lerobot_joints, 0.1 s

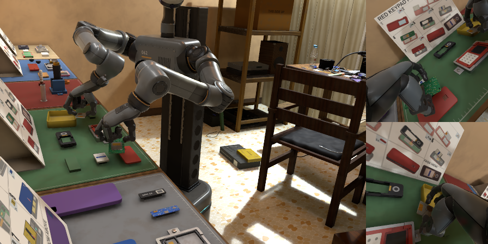R joints 104 20 -89 61 -102 103 -60, 588 35 46, 1 -1 -100, 47 -88 2, 16, tips 17 24 108, 26 68 109, 6 44 67, -13 41 60. L joints 49 53 -20 79 81 -80 -17, 676 295 46, -8 -8 -99, -77 64 1, 21, tips 17 -20 107, 26 -71 109, 6 -44 66, -13 -42 59. Torso joints 465. Base. Camera 1321 948 450, -79 -52 -34, -56 82 6
{"right_j1.pos": 104.3, "right_j2.pos": 20.2, "right_j3.pos": -88.6, "right_j4.pos": 61.1, "right_j5.pos": -102.3, "right_j6.pos": 103.4, "right_j7.pos": -60.4, "right_grip.pos": 16, "right_thumb_x.pos": 17.2, "right_thumb_y.pos": 23.8, "right_thumb_z.pos": 107.5, "right_index_x.pos": 25.9, "right_index_y.pos": 68.0, "right_index_z.pos": 108.8, "right_middle_x.pos": 5.6, "right_middle_y.pos": 44.0, "right_middle_z.pos": 67.3, "right_ring_x.pos": -13.3, "right_ring_y.pos": 41.3, "right_ring_z.pos": 60.1, "left_j1.pos": 49.2, "left_j2.pos": 53.1, "left_j3.pos": -20.5, "left_j4.pos": 79.2, "left_j5.pos": 80.7, "left_j6.pos": -80.4, "left_j7.pos": -16.6, "left_grip.pos": 22, "left_thumb_x.pos": 16.5, "left_thumb_y.pos": -20.3, "left_thumb_z.pos": 107.5, "left_index_x.pos": 26.2, "left_index_y.pos": -71.5, "left_index_z.pos": 109.0, "left_middle_x.pos": 5.6, "left_middle_y.pos": -44.1, "left_middle_z.pos": 65.9, "left_ring_x.pos": -13.4, "left_ring_y.pos": -41.8, "left_ring_z.pos": 59.3, "t1.pos": 465.0, "forward.pos": 0.0, "left.pos": 0.0, "turn_left.pos": 0.0}

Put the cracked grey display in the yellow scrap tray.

{"right_j1.pos": 104.7, "right_j2.pos": 21.5, "right_j3.pos": -91.3, "right_j4.pos": 59.3, "right_j5.pos": -98.5, "right_j6.pos": 105.3, "right_j7.pos": -55.7, "right_grip.pos": 14, "right_thumb_x.pos": 17.4, "right_thumb_y.pos": 25.1, "right_thumb_z.pos": 106.7, "right_index_x.pos": 25.9, "right_index_y.pos": 65.2, "right_index_z.pos": 108.4, "right_middle_x.pos": 5.6, "right_middle_y.pos": 44.0, "right_middle_z.pos": 67.7, "right_ring_x.pos": -13.2, "right_ring_y.pos": 41.3, "right_ring_z.pos": 60.0, "left_j1.pos": 49.2, "left_j2.pos": 53.1, "left_j3.pos": -20.4, "left_j4.pos": 79.2, "left_j5.pos": 80.7, "left_j6.pos": -80.5, "left_j7.pos": -16.6, "left_grip.pos": 7, "left_thumb_x.pos": 17.2, "left_thumb_y.pos": -23.2, "left_thumb_z.pos": 106.9, "left_index_x.pos": 26.3, "left_index_y.pos": -68.7, "left_index_z.pos": 107.9, "left_middle_x.pos": 5.6, "left_middle_y.pos": -44.1, "left_middle_z.pos": 66.6, "left_ring_x.pos": -13.3, "left_ring_y.pos": -41.9, "left_ring_z.pos": 59.2, "t1.pos": 464.2, "forward.pos": -0.1, "left.pos": 0.0, "turn_left.pos": 0.0}
